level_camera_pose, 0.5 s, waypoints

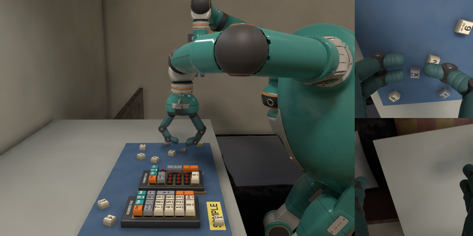R 84 128 1203, 0 100 0, -12 0 -99, 126, tips 0 -75 146, 12 74 147, -12 74 147. L 12 299 861, 0 100 -1, -98 0 19, 21, tips 0 20 129, 12 -18 131, -12 -18 131. Camera 349, 0 25 97, 100 1 0
R521532551500600500488500401126t500500500i500500500m500500500 L503575465500600499402500519021t500500500i500500500m500500500

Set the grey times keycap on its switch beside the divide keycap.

L504578474500600500402500519021t500501501
